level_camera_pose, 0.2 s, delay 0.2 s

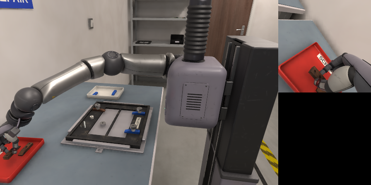R -409 407 474, 1 100 1, -100 1 4, 5, tips 13 27 104, 13 51 105, 5 37 53, -8 36 47. Base. Camera 458, 0 40 92, 100 0 0
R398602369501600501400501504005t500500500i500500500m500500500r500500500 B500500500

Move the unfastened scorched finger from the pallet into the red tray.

R396603367500600500400500497000t501509498i502491497r500499501
